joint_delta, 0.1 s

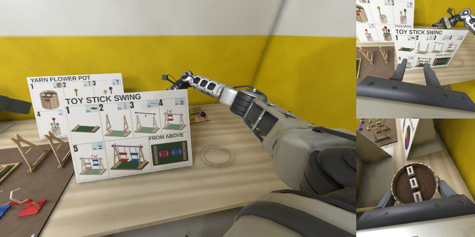R joints 75 43 -68 53 -64 69 -65, 625 -258 892, 31 66 -68, 91 -42 0, 87. L joints 107 53 -67 124 -86 77 37, 409 99 1119, 54 -46 -71, -65 -76 0, 44. Torso joints 328. Base. Camera 114 -47 1217, 68 -44 -59, -54 -84 0

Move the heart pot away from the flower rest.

R502502502500502503499491 L500501500501500500500500 B500500500
